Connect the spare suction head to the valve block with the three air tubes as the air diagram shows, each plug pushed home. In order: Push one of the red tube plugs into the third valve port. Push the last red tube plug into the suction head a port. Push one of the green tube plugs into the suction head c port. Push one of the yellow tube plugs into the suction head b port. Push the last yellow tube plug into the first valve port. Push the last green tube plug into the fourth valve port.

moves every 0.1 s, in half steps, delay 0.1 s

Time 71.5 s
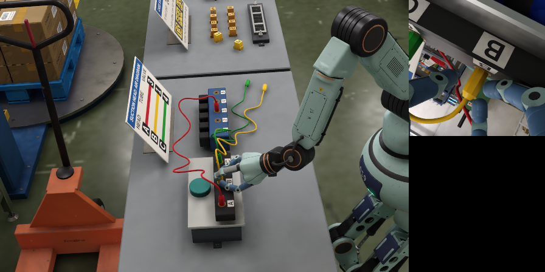C540 R493779531418553524476507403029t500466647i509511645m485513646e582673542

Ri506502504
Ri504499503m501499500
Ri503498503
Ri504497503
Ri504497502
Ri504497500
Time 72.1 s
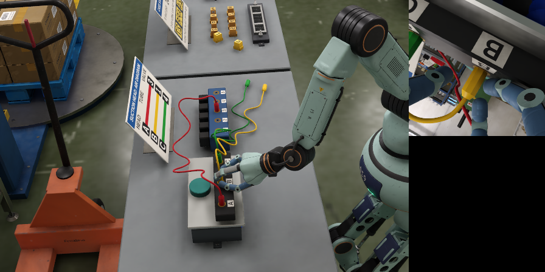C540 R493779530418553524476506403031t500463648i510510649m485512646e582673542

R502500500i504499499
R513490495i506502499
R527478491i506504499
R544460485498506500500t500501500i502503499m499500500
R558444485496516499500t500503500i499499500m499498500
R565440500495526495500t500503499i498497500
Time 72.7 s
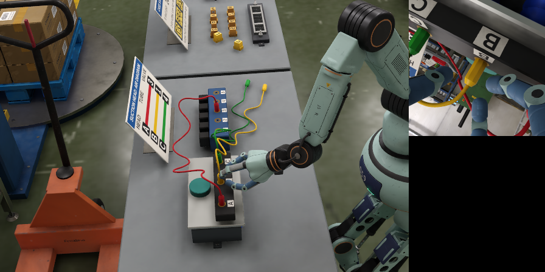C540 R499774528419553525474506404034t500463648i515512647m485512646e587669543

R564444524493532493500t500503499m499498500
R550466560491536494500i499498500
R533488589490538492500
R522502604490538492500t500501500i500499500
R516508607491536494500
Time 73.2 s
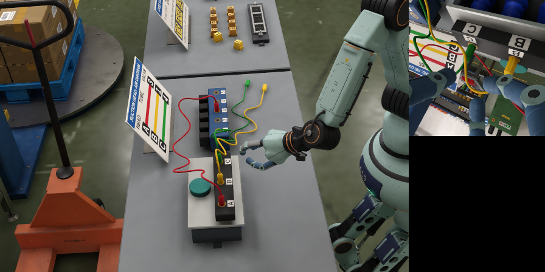C540 R514763540432560542448501415029t500467647i513509647m484510647e600661551

R512510606493536493500
R510510606493536493500
R510512606491536494500
R512514606490536492500
R512512606490536492500
